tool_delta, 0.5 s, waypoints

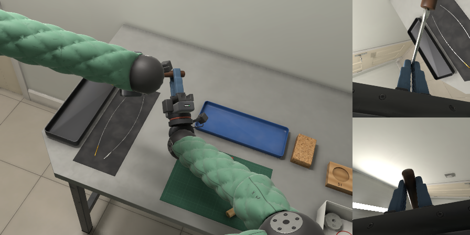R 62 766 780, -16 -49 86, -31 85 43, 18. L -89 731 733, -34 67 67, 5 72 -69, 5. Camera 1018, 7 78 63, 100 -9 0

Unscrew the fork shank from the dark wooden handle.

R500500499500500500482 L501501500470500500495
